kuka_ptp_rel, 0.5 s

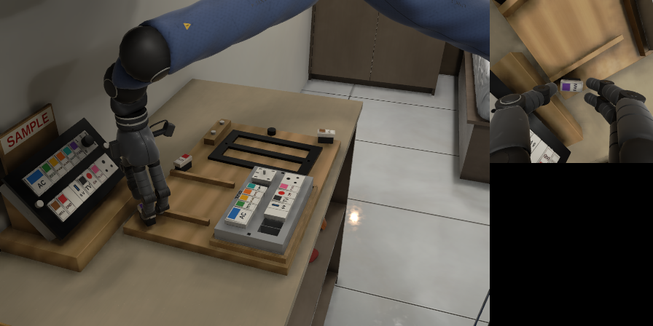R joints 117 -6 -131 57 -67 46 17, 949 93 76, -1 0 -100, -71 71 0, 50, tips 0 -37 177, 15 35 178, -15 36 178. Torso joints 466. Base. Camera 587 876 697, 16 -83 -54, -98 -18 -1

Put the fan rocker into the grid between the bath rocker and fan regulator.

PTP_REL {A1 -0.84, A2 0.25, A3 0.33, A4 0.41, A5 0.43, A6 -1.14, A7 0.50}
GRIP(26.2)
SET_thumb({thumb_x 0.0, thumb_y 9.0, thumb_z -1.8})
SET_index({index_x 0.0, index_y -6.6, index_z -0.6})
SET_middle({middle_x 0.0, middle_y -5.7, middle_z 0.0})
